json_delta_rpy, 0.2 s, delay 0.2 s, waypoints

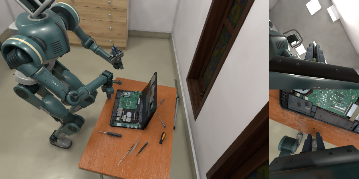R 360 55 40, -1 -1 -100, 61 -79 0, 14. L 367 214 364, 0 -35 94, 59 76 29, 9. Base. Camera 685 -828 1069, -11 70 -71, 98 20 5

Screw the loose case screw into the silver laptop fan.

{"right": {"position": {"x": 5.3, "y": 1.0, "z": -31.8}, "rotation": {"roll": 0.8, "pitch": 0.1, "yaw": 0.5}}, "left": {"position": {"x": 0.1, "y": -0.3, "z": 0.1}, "rotation": {"roll": 0.1, "pitch": 0.3, "yaw": 0.4}, "grip": 0.00}, "base": {"forward": 0.0, "left": -0.1, "turn_left": 0.0}}
